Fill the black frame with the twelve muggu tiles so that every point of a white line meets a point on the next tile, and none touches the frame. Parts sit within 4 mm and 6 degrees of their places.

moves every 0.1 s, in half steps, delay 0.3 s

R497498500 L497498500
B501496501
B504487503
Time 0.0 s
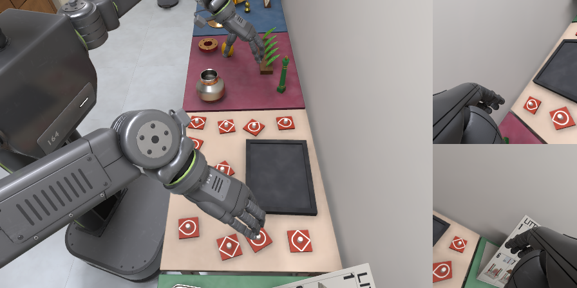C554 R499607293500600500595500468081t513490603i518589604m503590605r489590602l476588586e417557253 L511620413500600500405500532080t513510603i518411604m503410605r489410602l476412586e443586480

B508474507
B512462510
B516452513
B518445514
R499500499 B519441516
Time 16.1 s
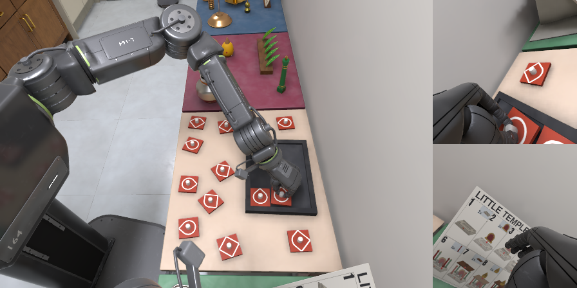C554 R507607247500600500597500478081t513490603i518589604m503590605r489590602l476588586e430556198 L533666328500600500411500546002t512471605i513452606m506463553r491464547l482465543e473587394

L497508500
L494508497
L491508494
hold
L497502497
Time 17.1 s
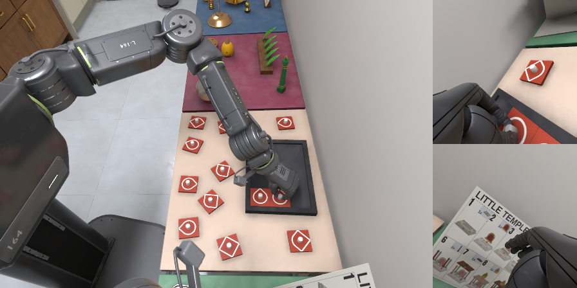C554 R507607247500600500597500478081t513490603i518589604m503590605r489590602l476588586e430556198 L532668327501600500408501540002t512471605i513452606m506463553r491464547l482465543e473590394

hold
Lt503491497i502509497
L499498499t501497499i501503499
Lt500501500i500499500
L499496499t500501500i499499500
L497488500t500502500i499498500
L499478496t500502500i499498500
L504468482500502500500t500505499i499495499m500500501r500501501l500500501
Re501504501 L512464459501504501500t501507499i500492499m500501504e519476466
L524470420501508501500t501504499i500494499r500501505l500502504e534478430
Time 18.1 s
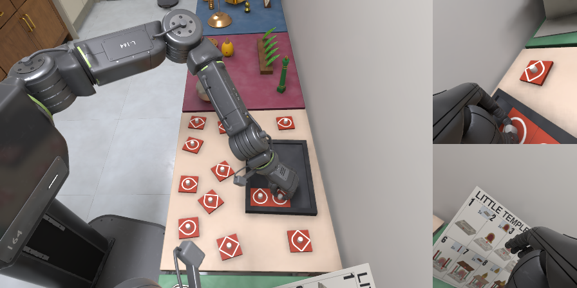C554 R507607247500600500597500478081t513490603i518589604m503590605r489590602l476588586e430556198 L532668327501600500408501540004t512473605i513450607m506463553r491464547l482465543e473589394

L534482388501510501500t501502500m500502504r500501504l500501503
L535500378500512503500m500501503l501501505
L531516391500510500500i500501500m500501503r500502503
L520524425500508500500t500499500i500501500r500501503l501501502
L511522457m500500502r500500502l500500501
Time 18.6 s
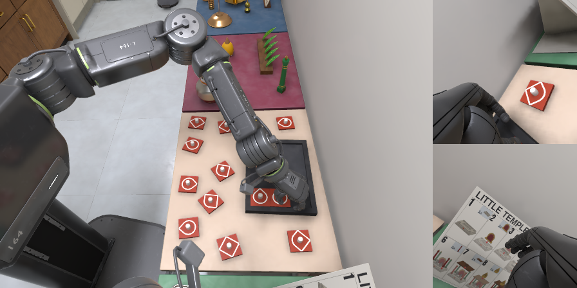C554 R507607247500600500597500478081t513490603i518589604m503590605r489590602l476588586e429557198 L536662315500600500410500544013t512479604i513442605m506464557r491466551l481466546e478586384

L501514484499502499500r500500501l500500501
L499506496r500499501
Lm499499501
L499500501
Lr500500501
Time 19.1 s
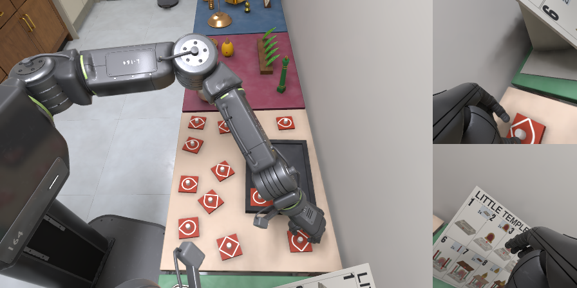C554 R507607247500600500597500478081t513490603i518589604m503590605r489590602l476588586e429557198 L541665300499600501412499548012t513479604i513443605m506465561r491467554l482467549e483590369

L499500501m500499501
L499504501
L499512501
L499520501
L499524501t500497500i500503500
L499522501t500495500i500505500
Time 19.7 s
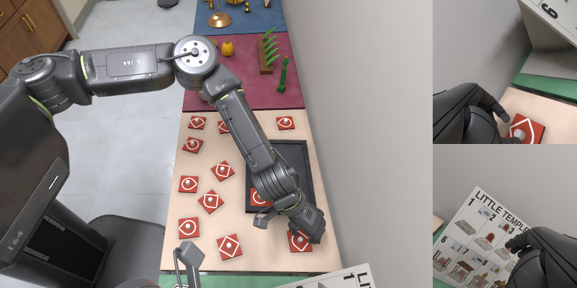C554 R507607247500600500597500478081t513490603i518589604m503590605r489590602l476588586e429557198 L541666300500600500413500548013t513479604i513443605m505464562r491466556l482467550e483590369

L499518501t500495500i500505500e501510490
L497510500t500495500i500506500e501500490
Lt500496500i501506500e501502493
L497500500t500499500i501506500
hold
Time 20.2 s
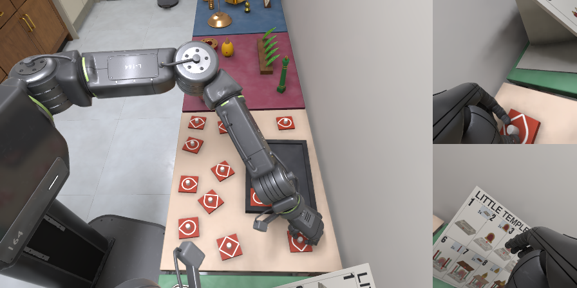C554 R507607247500600500597500478081t513490603i518589604m503590605r489590602l476588586e429557198 L541671300500600500413500548007t513475605i513447606m505464562r491466556l482467550e483593368

L499492501t501494498i501506498m500500499r500500499
L497484503t501489497i501509496m500500497r500500497l500500498
L490468513l501500498
L482458530500502500500i501508497m500500497
L470454560500504500500t500494499i501505499m500500497r500500498l501500498
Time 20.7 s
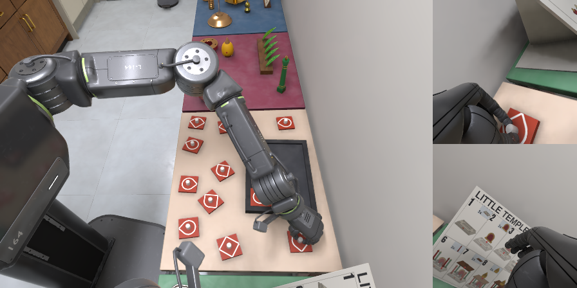C554 R507607247500600500597500478081t513490603i518589604m503590605r489590602l476588586e429557198 L541671300500600500412500548003t513473605i514451606m505463562r491466555l482467550e483593367

Re501500501 L459454586500506500500t500495499r500500498e473462594
L448462611500506500500t500494498i501506498m500500498l500500498e459462611
L441472624499506501500t501493498i501508498m500500498r500499498
L438486627500508503500t501492497i501508497l500499499
L440498623500508503500t501491497i501509497m500500498l500499499
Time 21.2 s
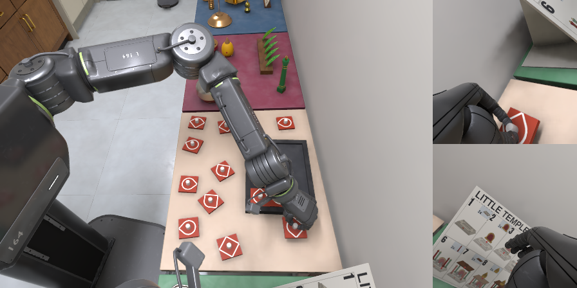C554 R507607247500600500597500478081t513490603i518589604m503590605r489590602l476588586e429557198 L537663308500600500413500550002t513472605i513451606m505463558r492466552l482467547e480587379

L448514605501508501500t501490497i501510496m500500498r500499498l500499498
L457524584m500500498e445522569
L471530556m500499498r500499498
L484526531t501493498i501506498
L493516513t501495499i501504499m500500501r500500501l500500501
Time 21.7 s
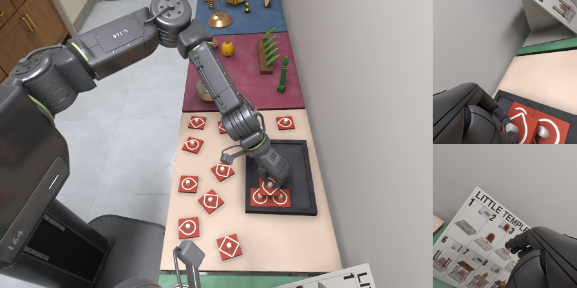C554 R507607247500600500597500478081t513490603i518589604m503590605r489590602l476588586e429557198 L524660335500600500416500555002t513472604i513452606m505463555r492465550l482466545e466584404

Lm500501502
Lm500501503r500500502
Ll501501501
hold
hold
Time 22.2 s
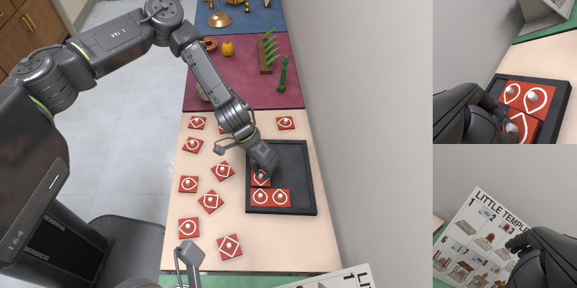C554 R507607247500600500597500478081t513490603i518589604m503590605r489590602l476588586e429557198 L521666342500600500417500556002t513472605i514451606m505463555r492465549l482466544e461588409

hold
L497498497
hold
hold
L499498499
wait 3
L499500501499498499500
hold
L499502501500498497500
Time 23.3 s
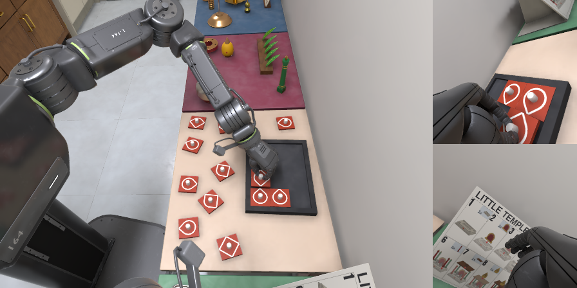C554 R507607247500600500597500478081t513490603i518589604m503590605r489590602l476588586e429557198 L521666342500600500417500556002t513472605i514451606m505463557r492465550l482466545e461588409

L499504499500498497500
L499510499
L494510497
L493508496
L493504496
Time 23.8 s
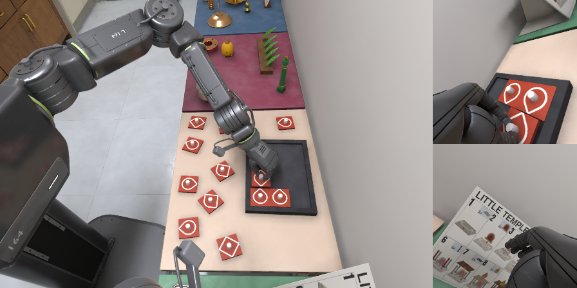C554 R507607247500600500597500478081t513490603i518589604m503590605r489590602l476588586e429557198 L521666342501600500416501554002t513472605i514451606m505463557r492465550l482466545e461588409

L494504497
hold
hold
hold
L499498499t501496499i500504499
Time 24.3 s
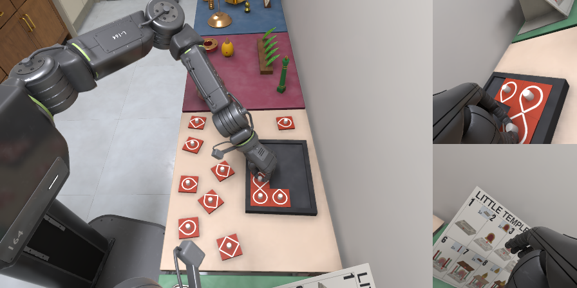C554 R507607247500600500597500478081t513490603i518589604m503590605r489590602l476588586e429557198 L520668342501600500416501554002t513472605i514451606m505463557r492465550l482466545e461590409

L499496499t500499500i500501500
Lt500501500i500499500
L499496499t500501500i500499500
L499488499t500502500i500498500
L494480500t500502500i500497500
L480468506t500505500i499494500m500500501r500500501l500500501
L459464516500498500500i499494500m500500502r500501502
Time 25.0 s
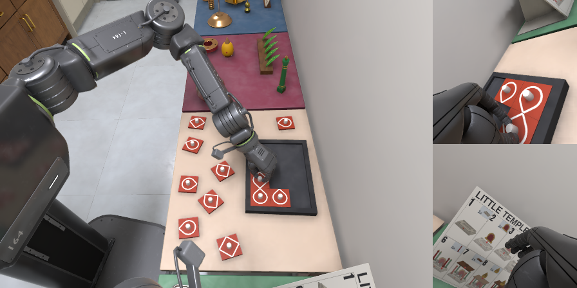C554 R507607247500600500597500478081t513490603i518589604m503590605r489590602l476588586e429557198 L520668342501600500416501554004t512474605i513449606m505463557r492465550l482466545e461590409

L424468532501494501500m500499503r500502503l500500502
L393480544500492503500i500498499m500500502r500502503l500500502
L385500547500492503500m500500502l500500502
L395516543500492503500m500500502r500500502
L425526528l500500501
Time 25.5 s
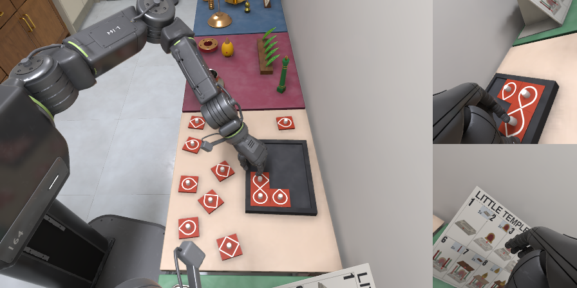C554 R507607247500600500597500478081t513490603i518589604m503590605r489590602l476588586e429557198 L512662345501600500415501552013t512478605i513443606m505463559r492466553l482467547e455588414

L458524515l500500501
L482516505m500500501
Ll500501501
hold
Lm500501501
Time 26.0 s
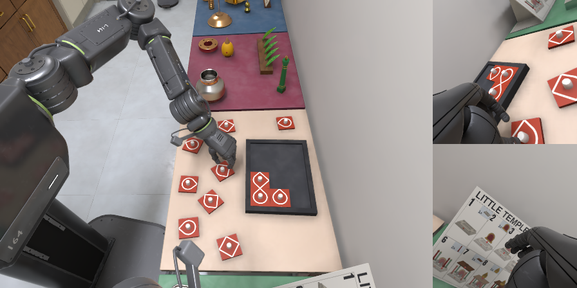C554 R507607247500600500597500478081t513490603i518589604m503590605r489590602l476588586e430557198 L494665352500600500413500549013t512479605i513442605m505463561r492467555l482467549e440591424

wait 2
L499504499
L497512500500498500500
L497520500
L497526500t501496499i500501500
L497524500t501494499i500504500
L499518499
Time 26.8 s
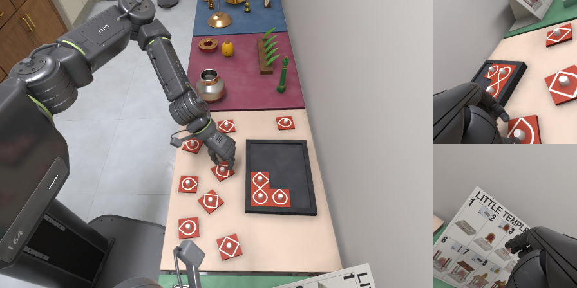C554 R507607247500600500597500478081t513490603i518589604m503590605r489590602l476588586e430557198 L494667352500600500413500549013t512479605i513442605m505464563r492467555l482467550e440591424

L499510499t500497500i500504500
Lt500498500i500504500
Lt500498500i500504500
Lt499497500i500504500
L499492501t500497500i501504500
